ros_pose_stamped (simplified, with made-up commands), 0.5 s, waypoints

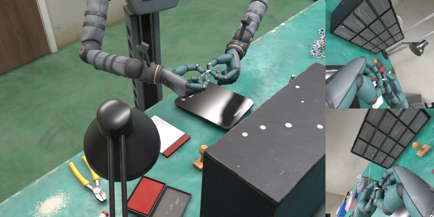R 567 -23 942, 3 100 3, 97 -2 -24, 4, tips 17 33 106, 18 60 108, 6 44 74, -10 40 66, -21 39 60. L 567 -18 939, 8 -100 0, -98 -8 21, 0, tips 18 -40 106, 20 -51 108, 7 -44 67, -10 -41 60, -22 -40 54. Camera 1328 -457 1581, -70 26 -66, 38 92 -3
right_pose: {position: {x: 0.5666, y: -0.0231, z: 0.9424}, orientation: {x: -0.553, y: -0.422, z: -0.451, w: 0.559}}
right_gripper: {position: 0.0036}
right_thumb: {thumb_x: 0.0174, thumb_y: 0.0335, thumb_z: 0.1061}
right_index: {index_x: 0.0184, index_y: 0.0604, index_z: 0.1080}
right_middle: {middle_x: 0.0065, middle_y: 0.0436, middle_z: 0.0737}
right_ring: {ring_x: -0.0096, ring_y: 0.0402, ring_z: 0.0658}
right_little: {little_x: -0.0213, little_y: 0.0392, little_z: 0.0596}
left_pose: {position: {x: 0.5666, y: -0.0178, z: 0.9391}, orientation: {x: 0.565, y: -0.423, z: 0.467, w: 0.532}}
left_gripper: {position: 0.0000}
left_thumb: {thumb_x: 0.0177, thumb_y: -0.0397, thumb_z: 0.1062}
left_index: {index_x: 0.0196, index_y: -0.0510, index_z: 0.1083}
left_middle: {middle_x: 0.0068, middle_y: -0.0438, middle_z: 0.0670}
left_ring: {ring_x: -0.0098, ring_y: -0.0415, ring_z: 0.0596}
left_little: {little_x: -0.0216, little_y: -0.0402, little_z: 0.0538}

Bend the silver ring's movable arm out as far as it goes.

right_pose: {position: {x: 0.5661, y: -0.0237, z: 0.9426}, orientation: {x: -0.553, y: -0.421, z: -0.452, w: 0.559}}
right_gripper: {position: 0.0038}
right_thumb: {thumb_x: 0.0174, thumb_y: 0.0327, thumb_z: 0.1062}
right_index: {index_x: 0.0184, index_y: 0.0602, index_z: 0.1080}
right_middle: {middle_x: 0.0064, middle_y: 0.0437, middle_z: 0.0739}
right_ring: {ring_x: -0.0096, ring_y: 0.0402, ring_z: 0.0652}
right_little: {little_x: -0.0214, little_y: 0.0393, little_z: 0.0596}
left_pose: {position: {x: 0.5667, y: -0.0177, z: 0.9396}, orientation: {x: 0.566, y: -0.423, z: 0.467, w: 0.532}}
left_thumb: {thumb_x: 0.0196, thumb_y: -0.0538, thumb_z: 0.0972}
left_index: {index_x: 0.0223, index_y: -0.0379, index_z: 0.0982}
left_middle: {middle_x: 0.0068, middle_y: -0.0438, middle_z: 0.0650}
left_ring: {ring_x: -0.0107, ring_y: -0.0426, ring_z: 0.0573}
left_little: {little_x: -0.0216, little_y: -0.0412, little_z: 0.0528}
